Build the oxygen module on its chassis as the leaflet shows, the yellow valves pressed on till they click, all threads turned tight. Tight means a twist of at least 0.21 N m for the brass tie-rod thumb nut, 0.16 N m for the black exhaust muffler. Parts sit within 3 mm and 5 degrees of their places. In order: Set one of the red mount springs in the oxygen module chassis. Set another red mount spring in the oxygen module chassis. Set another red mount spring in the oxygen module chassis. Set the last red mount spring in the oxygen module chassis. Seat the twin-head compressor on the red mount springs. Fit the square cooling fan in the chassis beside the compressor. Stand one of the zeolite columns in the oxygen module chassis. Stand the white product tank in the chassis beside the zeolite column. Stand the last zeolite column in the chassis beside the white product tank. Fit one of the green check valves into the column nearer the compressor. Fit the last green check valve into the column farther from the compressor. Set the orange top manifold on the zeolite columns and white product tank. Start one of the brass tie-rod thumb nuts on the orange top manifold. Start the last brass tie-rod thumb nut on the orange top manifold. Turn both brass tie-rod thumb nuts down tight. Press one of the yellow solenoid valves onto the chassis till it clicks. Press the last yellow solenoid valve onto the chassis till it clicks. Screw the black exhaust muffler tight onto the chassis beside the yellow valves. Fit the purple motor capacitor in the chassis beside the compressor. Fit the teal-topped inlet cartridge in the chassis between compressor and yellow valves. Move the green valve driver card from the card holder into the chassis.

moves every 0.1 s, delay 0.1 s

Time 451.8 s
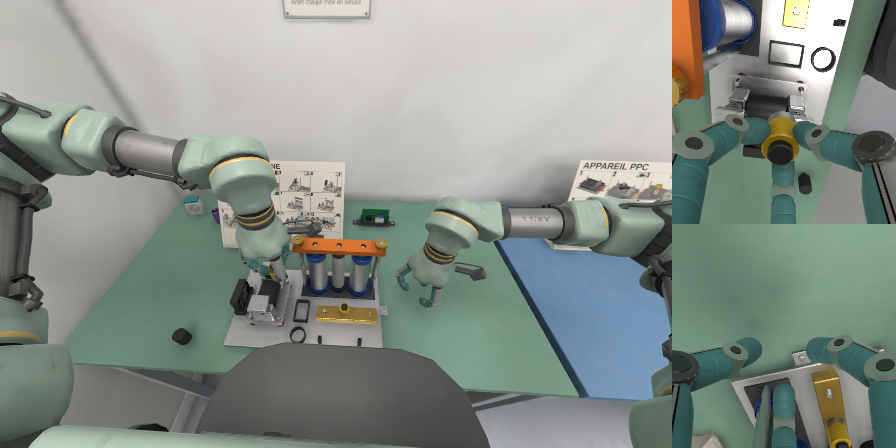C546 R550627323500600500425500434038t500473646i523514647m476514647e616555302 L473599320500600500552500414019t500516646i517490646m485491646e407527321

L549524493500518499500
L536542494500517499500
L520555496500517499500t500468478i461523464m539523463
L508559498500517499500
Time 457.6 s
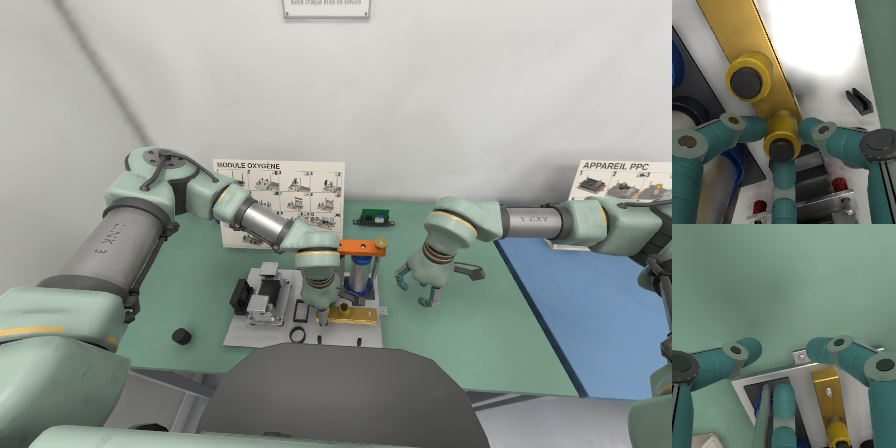C546 R550627323500600500425500434038t500473646i523514647m476514647e616555303 L491640318500600500508500400029t500522646i521488646m481489646e428553332

Lt500503501
Li501500501m498499501
L499497499t500502501
L499488499
L499476499t500501500
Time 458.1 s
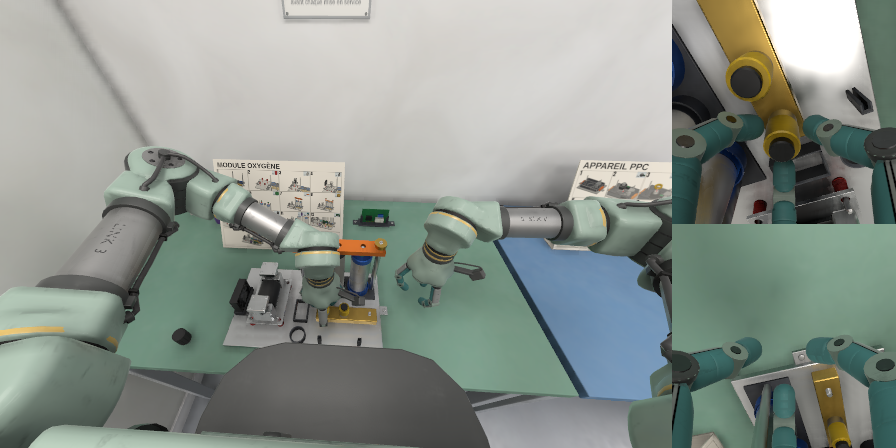C546 R550627323500600500425500434038t500473646i523514647m476514647e616555303 L491639318500600500508500400034t500525647i522487647m478488646e428552332

L499461498
L499451498
L499443498
L499441499
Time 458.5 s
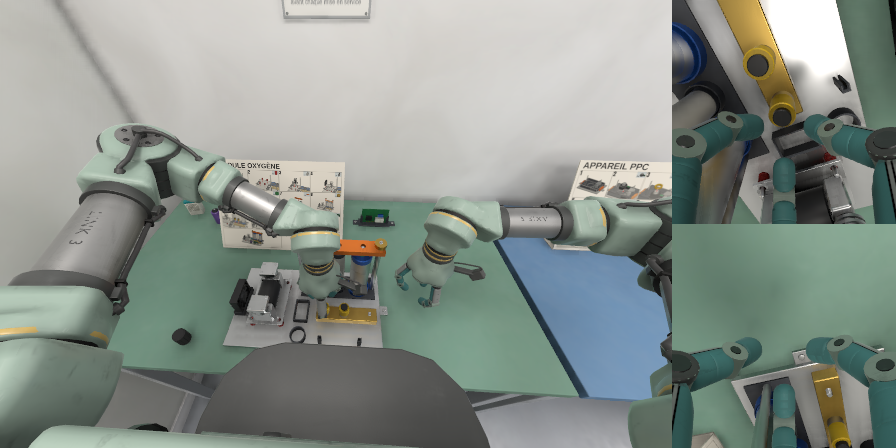C546 R550627323500600500425500434038t500473646i523514647m476514647e616555303 L491622318501600500508500400034t500525647i522487647m478488646e426540330

L499439499
L499440501
L499440506
R498498498500499500500t500496500i504502500m497502500 L498444515
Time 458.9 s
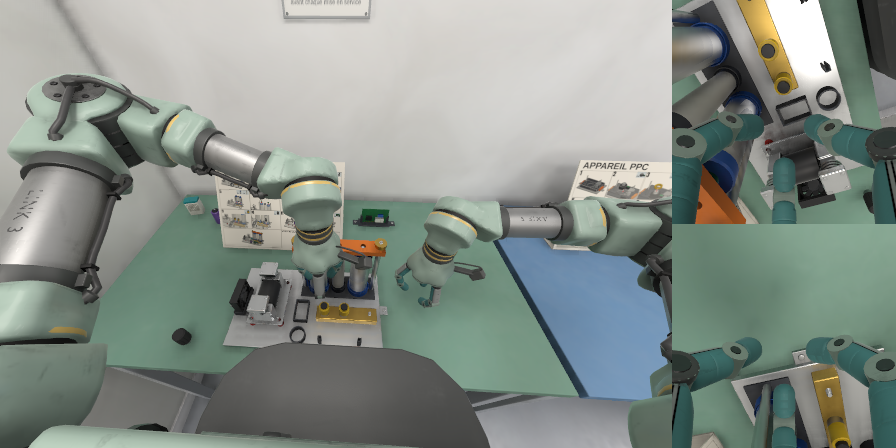C546 R550627323500600500425500434038t500473646i523514647m476514647e616555303 L491600319501600500508500400034t500525647i522487647m478488646e423524326

R490497491500494500500e492495507 L496457529
R480495482500488500500e487495512 L495472543
R467494472500481500500 L493492552
R458492465500476500500 L493506556
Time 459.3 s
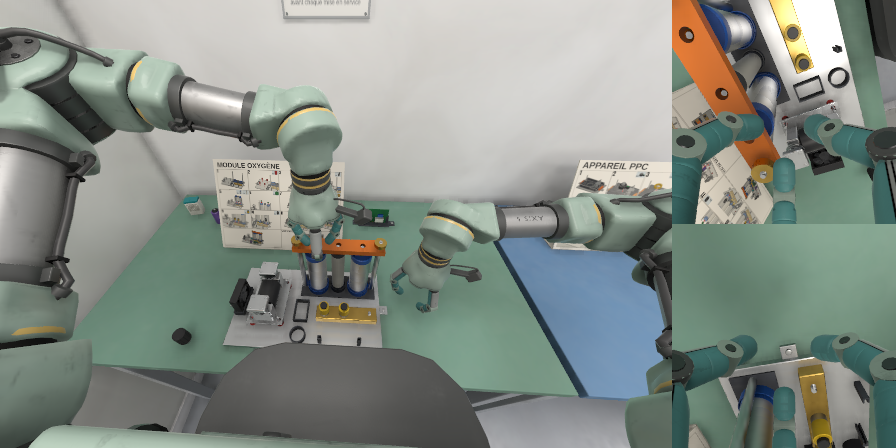C546 R544626318500600500435500424046t500469646i527516647m473516647e611554307 L490588333501600500508500400034t500525647i522487647m478488646e421518323

R450491462500472500500 L493517556
R447490464500471500500 L494521555
R443490469500470500500 L494524552
R440490475500470500500 L494527550
